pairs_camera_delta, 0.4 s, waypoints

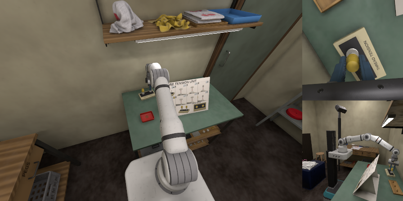R -8 -123 1085, 0 67 74, 2 74 -67, 25. Base. Head -18 48. Camera 809, 0 -67 -74

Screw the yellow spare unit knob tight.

position x=+0 y=+0 z=+0 grip=+22 | base forward=+0 left=+0 turn_left=+0.0
